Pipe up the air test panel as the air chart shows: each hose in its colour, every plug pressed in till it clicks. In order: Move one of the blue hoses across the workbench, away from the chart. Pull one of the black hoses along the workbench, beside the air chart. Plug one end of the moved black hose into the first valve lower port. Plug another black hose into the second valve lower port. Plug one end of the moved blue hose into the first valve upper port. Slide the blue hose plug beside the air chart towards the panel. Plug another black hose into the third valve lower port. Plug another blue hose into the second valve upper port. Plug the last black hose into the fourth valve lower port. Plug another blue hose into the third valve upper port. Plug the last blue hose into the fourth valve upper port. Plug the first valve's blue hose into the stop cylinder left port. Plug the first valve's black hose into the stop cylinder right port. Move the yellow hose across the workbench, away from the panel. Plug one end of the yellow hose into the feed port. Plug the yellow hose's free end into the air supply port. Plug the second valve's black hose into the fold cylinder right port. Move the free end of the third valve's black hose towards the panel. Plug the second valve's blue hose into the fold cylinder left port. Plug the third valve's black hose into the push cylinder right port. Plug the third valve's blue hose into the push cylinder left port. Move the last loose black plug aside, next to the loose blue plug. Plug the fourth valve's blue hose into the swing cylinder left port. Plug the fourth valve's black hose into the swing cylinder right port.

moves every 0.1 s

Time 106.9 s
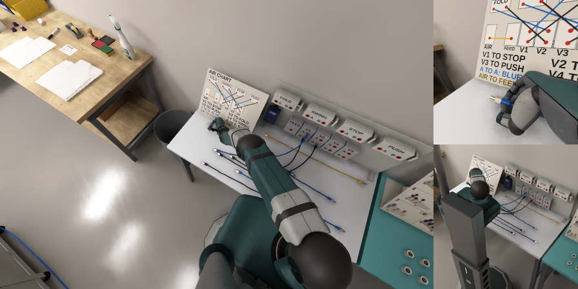C564 R496747407438573529542500591002t517534606i518557607m507545566e534639315

R527499482501505502500t502508496i502492496m500500497
R529500481501505502500t502510495i502490495
R529501480501505502500t502511494i502489494
R528502481501505502500t502513493i502487493m500501499
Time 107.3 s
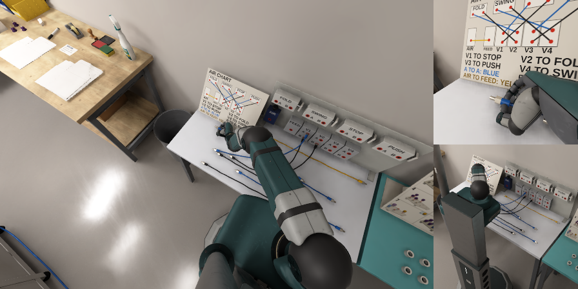C564 R508746399439571535549499587002t517534606i519557608m507545563e537631319

R524503483500505502500t502514492i502486492
R518503489t503513493i503487493
R511504493501502501500t502509495i501491495
Rt502507497i501493497
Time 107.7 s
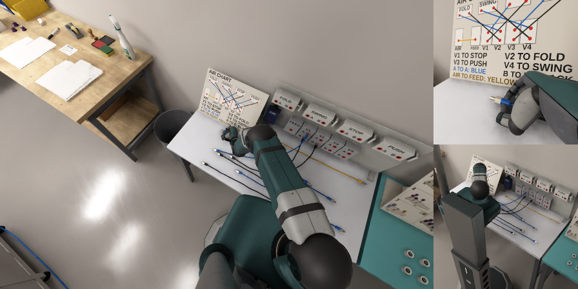C564 R516748394439569539553500585003t517534606i518557608m507545562e540630320

R502501499500500500500
Rt501507497
hold
R500500500
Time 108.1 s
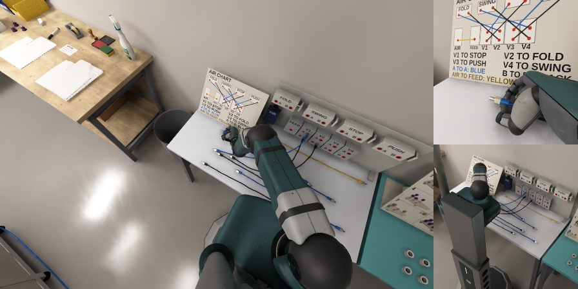C564 R516748394439570538553500585003t517534607i520557608m507545562e541631320

hold
hold
hold
Rt501503498i500497498
Rt500499500i500501500
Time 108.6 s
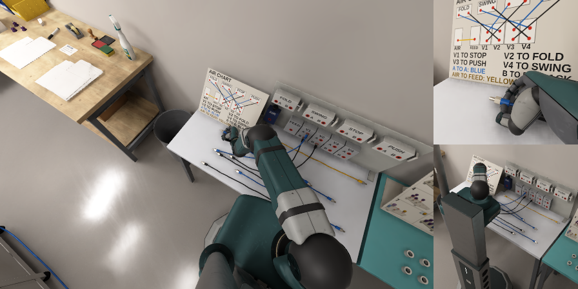C564 R516748394439570538553500585003t517534606i519558608m507545562e541630320

Rt500497500i500502500
Rt500495500i500504500
Rt499490500i499511499m500499503
Rt499492499i498510499m500499506
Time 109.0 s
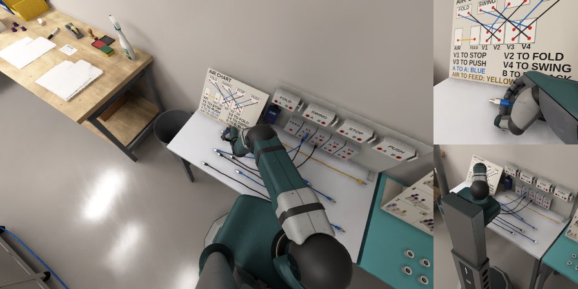C564 R516748394439570538553500585012t517528606i519564608m507545563e541630320

Rt499491500m500499507
Ri499501500m500500508
R500497500t500501501m499500509
R500492500m499500509
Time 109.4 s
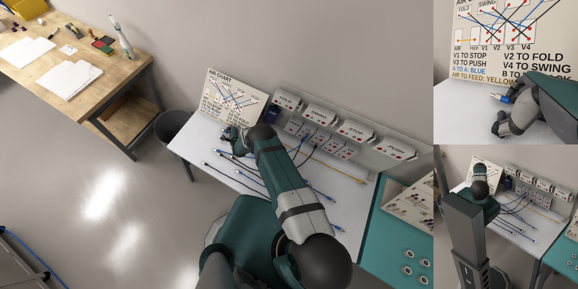C564 R516747394439570538553500585021t516520606i517570608m506544572e541630320

R503484497500500499500t501504500m499500507
R508476492500499497500
R517472483500498493500m500500499
R527474472500497490500i500499500m501500496
